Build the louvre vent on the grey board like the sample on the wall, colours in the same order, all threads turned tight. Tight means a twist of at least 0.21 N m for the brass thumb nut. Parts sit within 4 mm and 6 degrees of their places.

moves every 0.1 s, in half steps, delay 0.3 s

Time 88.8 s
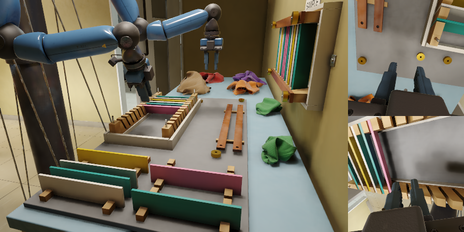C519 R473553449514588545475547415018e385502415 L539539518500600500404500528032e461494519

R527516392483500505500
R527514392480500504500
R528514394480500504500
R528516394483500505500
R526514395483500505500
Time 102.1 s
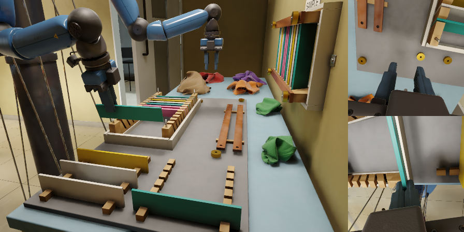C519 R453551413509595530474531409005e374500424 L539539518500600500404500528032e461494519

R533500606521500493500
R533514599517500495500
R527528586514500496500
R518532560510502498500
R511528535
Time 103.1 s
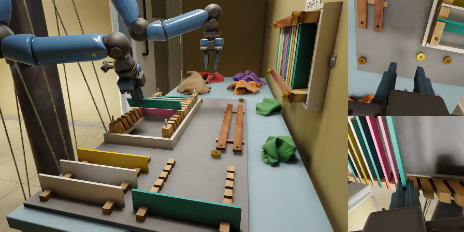C519 R466557453515585551476553419005e378501414 L539539518500600500404500528032e461494519

R502510505499500498500
R504522514
R508534523
R509542526
R506540524
R504530518
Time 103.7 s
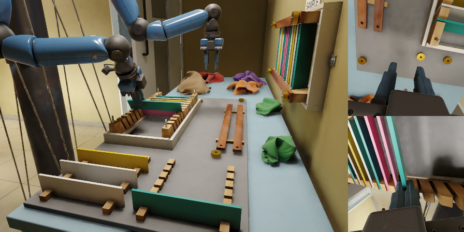C519 R466560455515585551476553418005e379501414 L539539518500600500404500528032e461494519

R504522514
R504516509500500500513
R500508504
hold
hold
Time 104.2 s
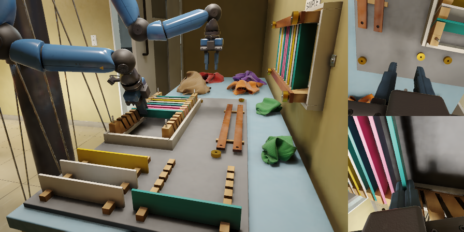C519 R468569460515585551476553418005e383501414 L539539518500600500404500528032e461494519

R500500500
hold
R499498498
R499486492
R495470483502500499500
R489446465
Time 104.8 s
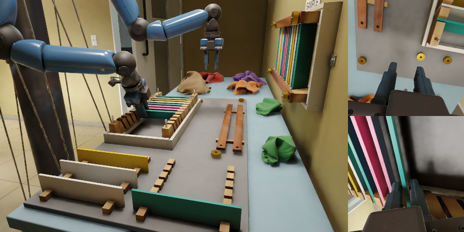C519 R468571461515585551476553419018e384502414 L539539518500600500404500528032e461494519

R485430450
R479434433496500502500
R475450417490500502500
R470476406485500505500
R467500399481498506500
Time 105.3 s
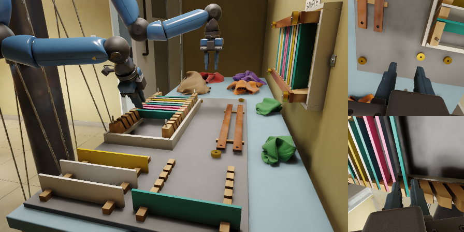C519 R465558452515585551476553419018e378501414 L539539518500600500404500528032e461494519

R466514397479498507500
R467520394477500508500
R467520394477500508500
R465520395477500508500
R464520393476500506500
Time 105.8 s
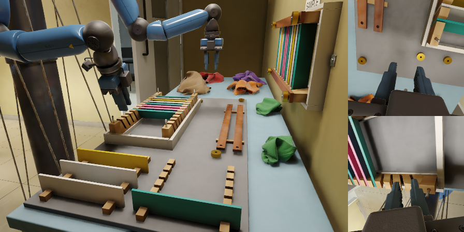C519 R457555425511592538475539412018e372500420 L539539518500600500404500528032e461494519

R464520393476500506500
R465520395477500508500
R467518394477500508500
R467518394477500508500
R468518403479500507500
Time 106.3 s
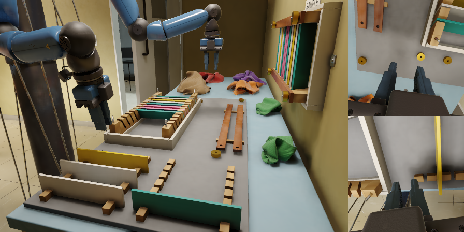C519 R447560396506598518473519406018e375500426 L539539518500600500404500528032e461494519

R476512425483500505500
R485506452488500503500
R492504477
R497502493496500502500
hold
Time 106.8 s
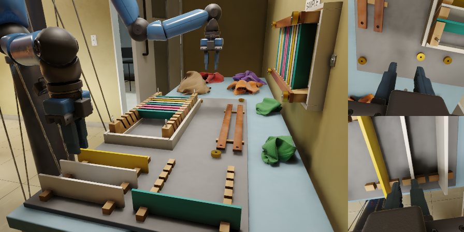C519 R440564372501600502472502404018e382501427 L539539518500600500404500528032e461494519

hold
R500510500
R500520500
R502530499
R500538500
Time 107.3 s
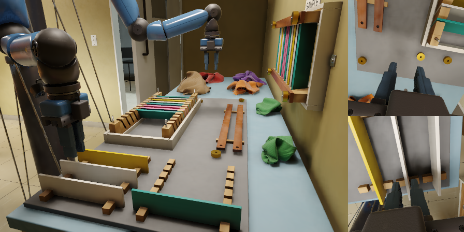C519 R439565371500600499472499404018e382501427 L539539518500600500404500528032e461494519

R500534500
R500524500
R500512500
hold
hold
